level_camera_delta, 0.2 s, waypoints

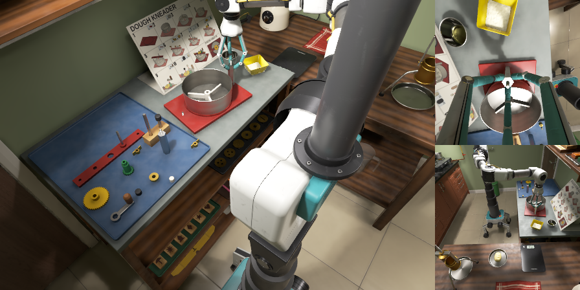R 22 720 997, -2 100 -2, 12 -2 -99, 17, tips 0 -14 199, 13 7 199, -14 9 199. Base. Camera 1677, -4 78 63, 100 5 0

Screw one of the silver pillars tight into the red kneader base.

R501502499500548500508t499525490i467481483m534480482 B500500500
